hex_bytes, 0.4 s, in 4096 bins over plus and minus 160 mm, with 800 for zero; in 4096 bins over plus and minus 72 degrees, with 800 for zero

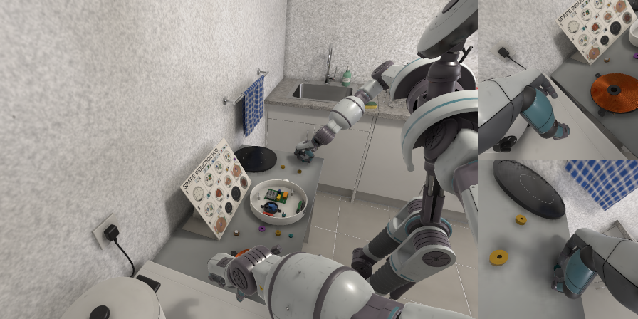R 359 918 1326, 10 99 10, -70 0 72, 2, tips 24 40 133, 27 71 136, 8 54 84. L -66 748 433, -1 100 0, 77 1 -63, 50, tips 21 -10 153, 21 -106 155, 8 -54 93. Base. Camera 1702, -2 56 83, 100 4 0

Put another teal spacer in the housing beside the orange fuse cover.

7E480178D800800800FFF80080080080080080080180B7EB80080080080080080095C800800800800800800800800800800800800
